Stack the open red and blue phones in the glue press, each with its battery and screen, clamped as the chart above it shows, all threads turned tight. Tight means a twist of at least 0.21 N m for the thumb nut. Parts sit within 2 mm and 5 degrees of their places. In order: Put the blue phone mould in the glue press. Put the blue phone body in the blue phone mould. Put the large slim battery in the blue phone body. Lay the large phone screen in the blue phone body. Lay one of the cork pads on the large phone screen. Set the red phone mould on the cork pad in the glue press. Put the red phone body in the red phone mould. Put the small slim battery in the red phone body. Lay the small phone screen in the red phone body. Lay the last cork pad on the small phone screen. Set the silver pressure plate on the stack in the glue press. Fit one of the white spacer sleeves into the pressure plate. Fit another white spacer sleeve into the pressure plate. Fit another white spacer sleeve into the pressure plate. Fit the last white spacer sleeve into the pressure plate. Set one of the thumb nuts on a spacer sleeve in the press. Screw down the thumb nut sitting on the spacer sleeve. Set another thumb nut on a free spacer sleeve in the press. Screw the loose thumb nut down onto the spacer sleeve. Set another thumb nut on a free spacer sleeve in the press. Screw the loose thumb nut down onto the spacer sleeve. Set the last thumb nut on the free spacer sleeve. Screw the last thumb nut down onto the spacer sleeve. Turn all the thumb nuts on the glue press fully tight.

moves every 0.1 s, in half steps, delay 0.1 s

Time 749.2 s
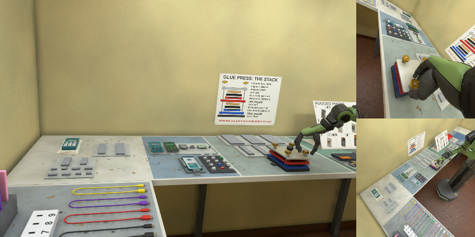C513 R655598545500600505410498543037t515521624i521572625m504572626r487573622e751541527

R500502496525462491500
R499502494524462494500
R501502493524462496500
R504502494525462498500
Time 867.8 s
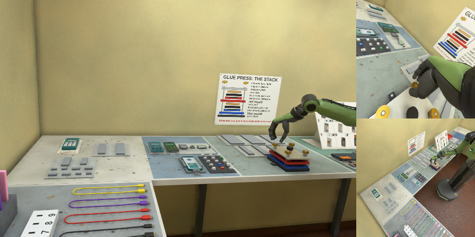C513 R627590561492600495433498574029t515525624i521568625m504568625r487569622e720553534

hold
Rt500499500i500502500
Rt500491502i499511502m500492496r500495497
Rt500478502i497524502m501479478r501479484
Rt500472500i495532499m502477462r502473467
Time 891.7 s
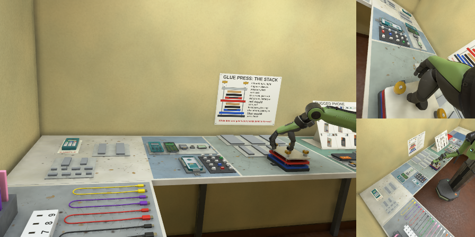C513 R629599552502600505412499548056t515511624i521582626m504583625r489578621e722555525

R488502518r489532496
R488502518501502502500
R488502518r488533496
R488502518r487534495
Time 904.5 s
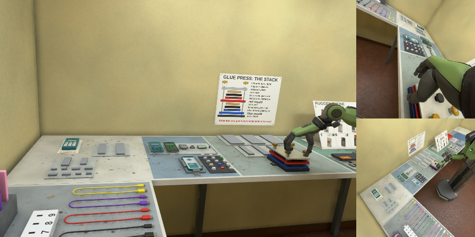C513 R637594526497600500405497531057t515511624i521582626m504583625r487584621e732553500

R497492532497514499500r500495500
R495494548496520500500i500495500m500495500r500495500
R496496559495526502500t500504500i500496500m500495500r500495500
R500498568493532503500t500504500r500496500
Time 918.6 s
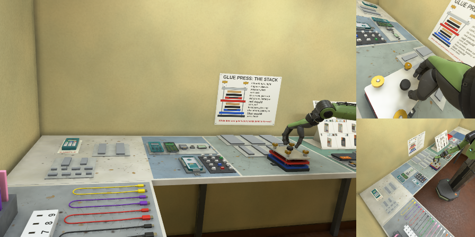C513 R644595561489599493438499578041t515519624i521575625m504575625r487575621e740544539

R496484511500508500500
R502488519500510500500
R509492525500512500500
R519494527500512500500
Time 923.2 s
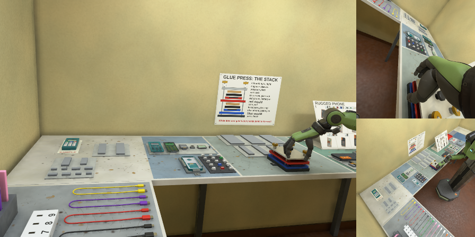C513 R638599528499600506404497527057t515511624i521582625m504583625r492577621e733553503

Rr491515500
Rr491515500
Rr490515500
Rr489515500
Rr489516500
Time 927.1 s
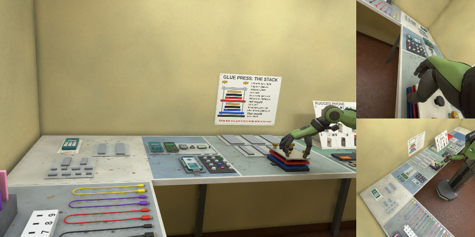C513 R635596528498600505403497525057t515511624i521582625m504583625r472605618e730554501

Rr513482503
Rr509483502
Rr506489500
Rr503494500
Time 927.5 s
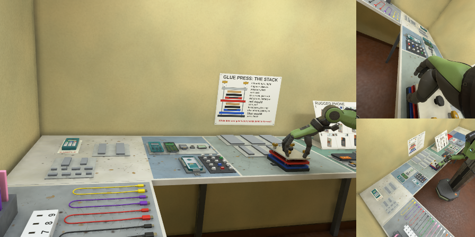C513 R636596527498600505403497525057t515511624i521582625m504583625r486585622e731554501

hold
hold
R500500500
hold
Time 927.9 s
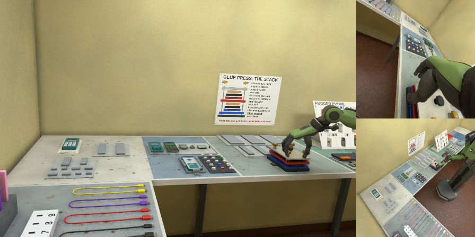C513 R636596527498600505403497525057t515511624i521582625m504583625r487583621e731554501

hold
hold
hold
R499490503
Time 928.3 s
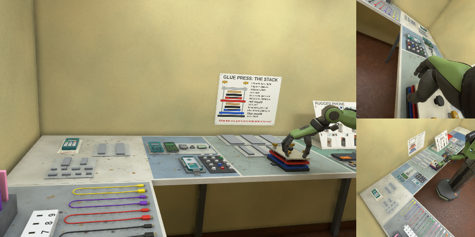C513 R636596528498600505403497525057t515511624i521582625m504583625r487583621e731554501

R498482505499502498500
R496482515499504498500
R495486522499506498500
R498492529500510500500
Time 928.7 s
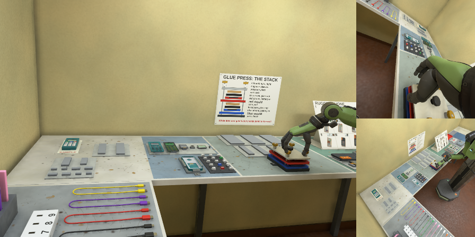C513 R635593530500600505404498528057t515511624i521582625m504583625r487583621e729554505

R504494533500512500500
R507496534500512500500
R508498532500510500500
R509500525500508500500
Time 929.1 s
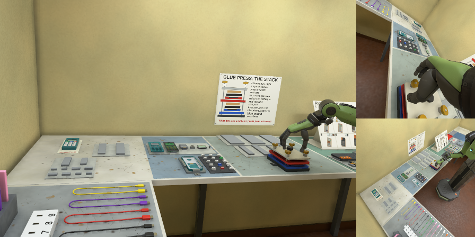C513 R636592537500600505407498536057t515511624i521582625m504583625r487583621e730554513

R508500518500506500500
R505500511
hold
R500500500500500500500
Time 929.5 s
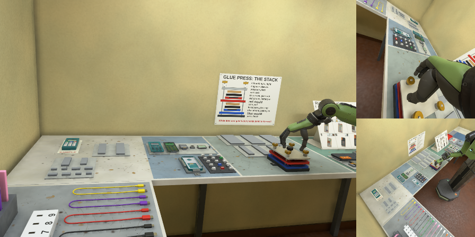C513 R637592540500600505408498539057t515511624i521582625m504583625r487583621e732553516

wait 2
R494502511502500499500
R488504523504500498500
R483506531505500498500
R481508537507500497500
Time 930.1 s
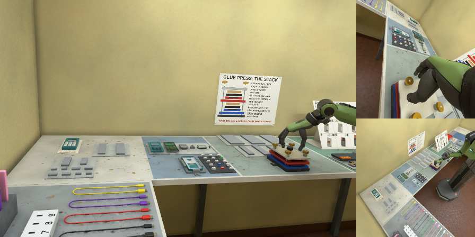C513 R635593543501600507408498539057t515511624i521582625m504583625r487583621e729554519

R482510534507498497500
R486514528505498498500
R492518517504498498500
R499522507
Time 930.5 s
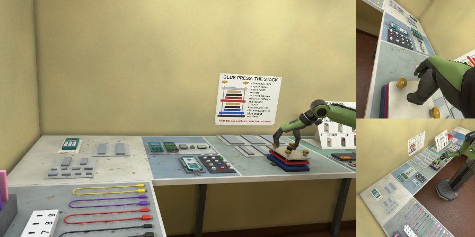C513 R632595549503599512407498538057t515511624i521582625m504583625r487583621e726554523

R501520502
R503516501
R502510504
R501504506
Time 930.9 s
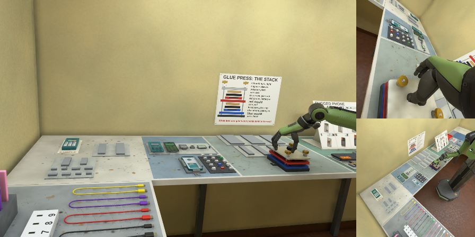C513 R632599550503599512407498537057t515511624i521582625m504583625r487583621e726554523

R501500506500502500500
R500500504
R499500507500502500500
R496500511
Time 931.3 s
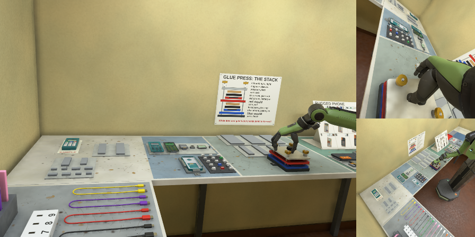C513 R632600551503599512408498538057t515511624i521582625m504583625r488582621e726554524

R494500511500502500500
R495500513500504500500
R496500515r498504501
R496502515500504500500r497506501
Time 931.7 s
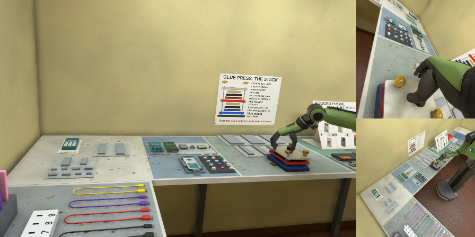C513 R631599552503599512408498540057t515511624i521582625m504583625r490578621e725554525

R497502517r495508501
R497502517r494510501
Rr493512501
R498502516r493514501
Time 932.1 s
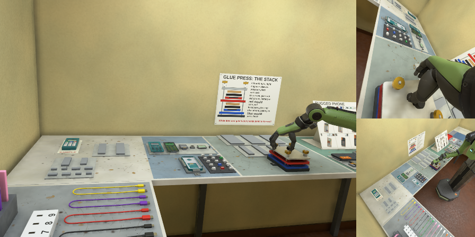C513 R631599553503599512408498540056t515511624i521582625m504583625r491575621e724554525

R501502517r492516501
Rr491517500
Rr490519500
R498502516r490520500
Rr489520500
R497502519r488521500
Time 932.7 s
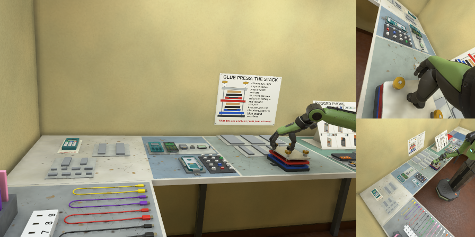C513 R631599552503599512408498540056t515511624i521582625m504583625r490577621e724554525

Rr489522500
Rr489523499
Rr488524499
Rr487525499
R496502521500504500500r487525499
R494502525r486526498
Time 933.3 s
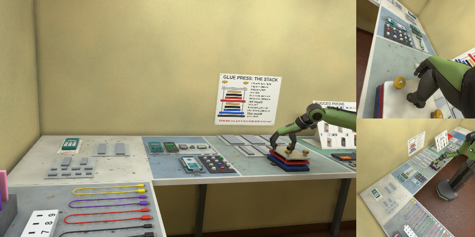C513 R631599552503599512408498540056t515511624i521582625m504583625r490578621e724554525

R493502527500504500500r485526498
R491502528500504500500r485528498
R487502530r484529497
R490502531500504500500
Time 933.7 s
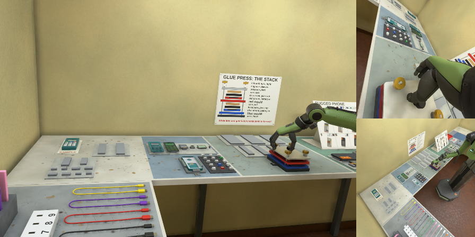C513 R631599552504599512409498541056t515511624i521582625m504583625r490577621e723554525

Rr483532496
R491502528r482533496
Rr481534496
Rr481535495
Rr480535495
hold
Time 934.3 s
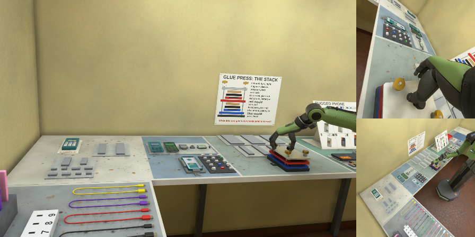C513 R630599552504599512409499541056t515511624i521582625m504583625r490577621e723554525

Rr479535495
hold
Rr478535495
hold
R492502526r477535495
R493502523500502500500
R494502520501500502500
R494502516501500502500
R495502513500500500500r477533494
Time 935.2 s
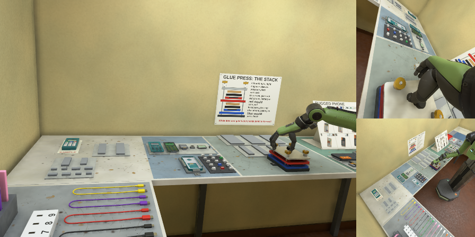C513 R631599552503599512408498540056t515511624i521582625m504583625r487579622e724554524

R497500512500500500500
R497500512500500500500
R495498513501500502500r481528494
R492496512501500502500
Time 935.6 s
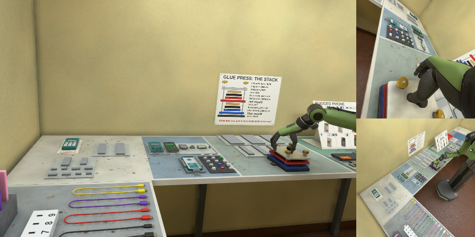C513 R631600550503599511408499538056t515511624i521582625m504583625r483584622e724555523

R490492511r484526494
R487484515r487525494
R486478517r489524494
R488482518r491523495
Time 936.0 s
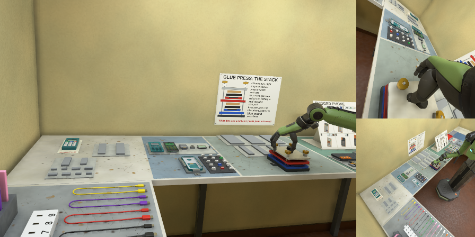C513 R630597550503599512408498538056t515511624i521582625m504583625r474600620e723555523

Rr504499500
Rr513483504
Rr512481504
R499498498r508485502
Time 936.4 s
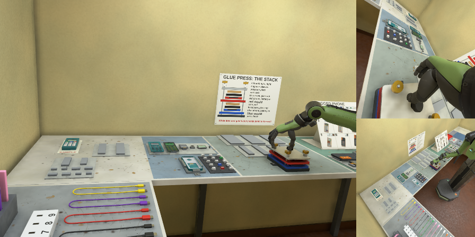C513 R629597552503599512408498539057t515511624i521582625m504583625r482593621e723555524

Rr505490501
hold
hold
R496490502500502500500
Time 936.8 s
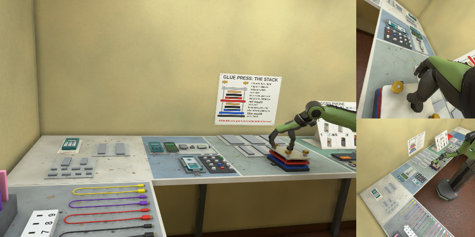C513 R629597552503599512408498539057t515511624i521582625m504583625r487584622e723555524

R494482507500504500500
R494482516500508500500
R495488524499510498500
R499490531500512500500
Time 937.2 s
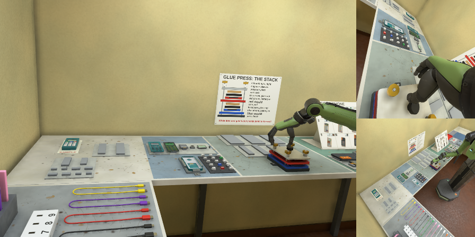C513 R628593555504599511410498543057t515511624i521582625m504583625r487584622e721555527

R504492538500514500500
R509496535500514500500
R514500531500512500500
R513500525500510500500
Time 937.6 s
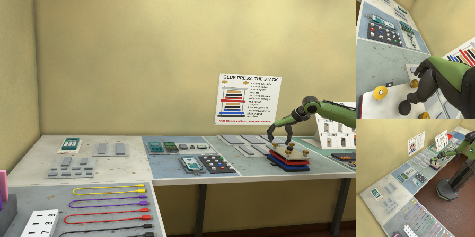C513 R630592562504599511415498552057t515511624i521582625m504583625r487584622e721553533

R510500517500508500500
R506500508
hold
hold
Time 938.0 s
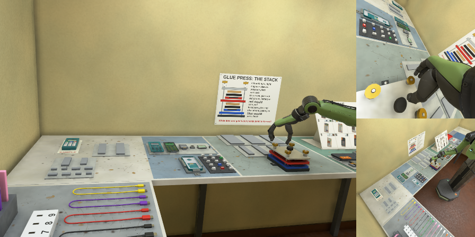C513 R631592564505599511416498555057t515511624i521582625m504583625r487584622e722552535

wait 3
R500488500498506501500t500496500i500504500m500504500r500504500
R501476502496512502500t500492500i500508500m500508500r500507500
R501466502494518505500m500507500
R501462502492522506500
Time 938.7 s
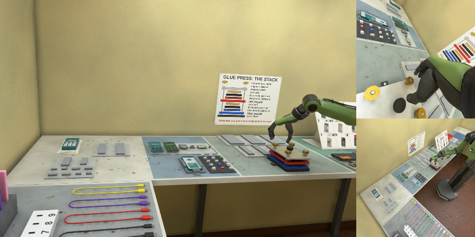C513 R631589564504600508420498560067t515506624i521588626m504588625r487588622e722551537

R501460502491526509500
R500460500492524508500
R500456500495520504500
R498452501496514502500
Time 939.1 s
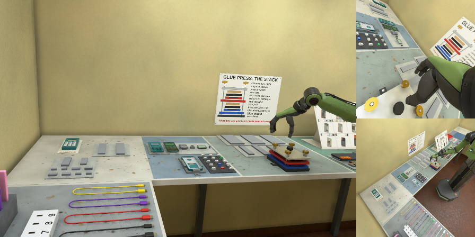C513 R631581564500600502431498573072t515504624i521590625m504590625r487590622e720551540

R500458500500510500500
R500466500500508500500
R500482500
R500494500
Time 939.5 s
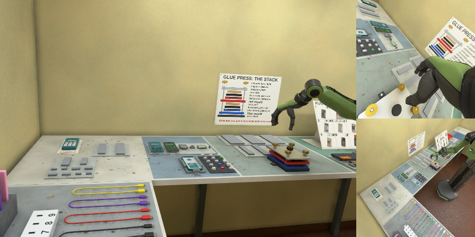C513 R631573564499600501437499578072t515504624i521590625m504590625r487590622e717550542

hold
hold
hold
hold
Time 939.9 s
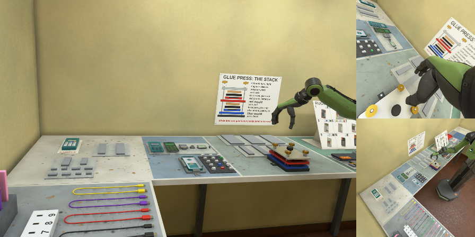C513 R631572564499600501437499578072t515504624i521590625m504590625r487590622e717550542

hold
hold
hold
hold
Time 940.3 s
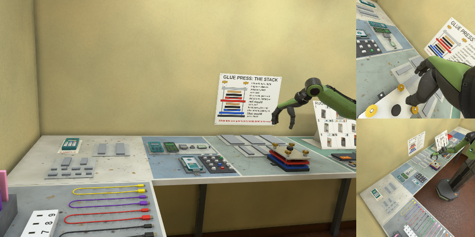C513 R631572564499600501437499578072t515504624i521590625m504590625r487590622e717550542

done
